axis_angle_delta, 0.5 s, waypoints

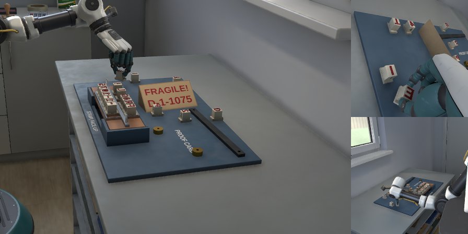R 548 -309 56, 0 0 -100, 56 -83 0, 8, tips 15 31 124, 16 65 125, 7 44 67, -10 41 59, -21 40 53. Base. Camera 1 -1655 548, 45 79 -41, 88 -47 5

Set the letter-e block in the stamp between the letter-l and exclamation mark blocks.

position: -1.8 -4.6 7.4; rotation: 0.04 -0.01 1.00 10.5; gripper: 0.0; thumb: 0.1 1.3 -0.4; index: 0.2 -1.2 -0.4; middle: 0.0 0.0 -0.3; ring: 0.0 0.1 -0.2; little: 0.0 0.1 -0.2
